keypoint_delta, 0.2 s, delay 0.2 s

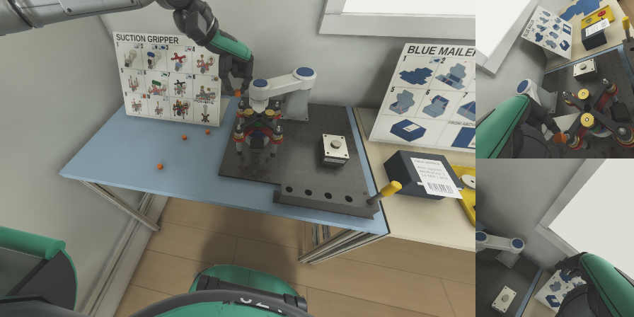R 289 -20 288, 1 100 0, 19 0 98, 96, tips 15 -12 123, 21 106 124, 4 106 125, -13 107 122, -28 104 102. L -8 256 414, 0 100 0, -95 0 -31, 5, tips 15 -32 124, 16 -59 125, 7 -45 63, -10 -43 56, -22 -42 51. Base. Head 11 45. Camera 477, -2 80 60, 100 3 0

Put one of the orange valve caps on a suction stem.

R500500500 L511510506505501504496501501t501488497i502512496m500500500r500500500l501501500
